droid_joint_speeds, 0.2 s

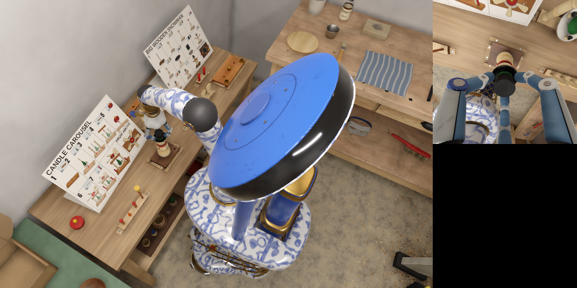R joints -40 12 -52 118 11 55 84, 422 -45 196, 0 0 -100, -21 -98 0, 42, tips 0 -30 146, 24 14 147, -25 14 147. Torso joints 539. Base. Camera -130 453 1281, 25 -45 -86, -87 -48 0

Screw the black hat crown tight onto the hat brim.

[0.30, -0.08, 0.37, 0.00, -0.14, -0.01, -1.83, 0.71, 0.000, 0.006, 0.000, 0.000, 0.000, 0.000, 0.000, 0.000, 0.000, 0.000, 0.000, 0.000, 0.00]
